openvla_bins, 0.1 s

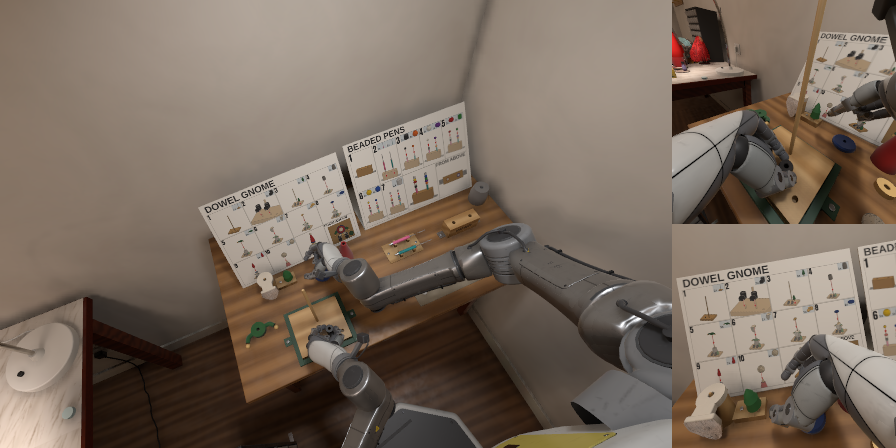R -85 125 990, -61 45 66, -4 -84 53, 25, tips 14 22 134, 17 79 135, 7 47 80, -11 43 71. L -18 290 921, 16 -14 98, 99 7 -15, 7, tips 16 -34 134, 17 -68 135, 7 -48 72, -11 -45 64. Camera 983, -9 -53 -84

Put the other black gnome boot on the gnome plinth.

128 128 128 128 128 128 62 128 128 128 128 128 128 128 128 128 128 128 128 128 129 129 128 128 128 0 128 128 128 128 128 128 128 128 128 128 128 128
